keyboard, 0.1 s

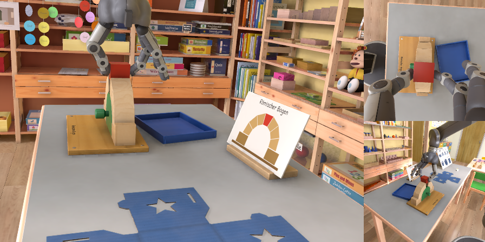R -134 133 892, -9 95 30, 96 0 28, 38, tips 0 -34 175, 30 96 175, 0 28 177, -30 99 175. Base. Camera 1041, 2 28 96, 100 -7 0

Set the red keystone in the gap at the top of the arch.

> f4 x15
